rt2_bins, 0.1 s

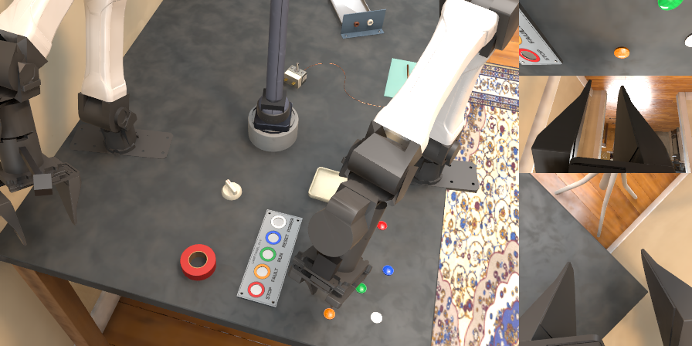R 341 -305 119, 41 8 -91, 71 -65 26, 75. L 366 121 57, 44 -26 -86, 50 87 -1, 31. Camera 717 66 796, -61 -8 -79, -13 99 0

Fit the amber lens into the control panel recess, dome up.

0 128 128 128 128 128 128 0 129 131 122 128 128 130 150
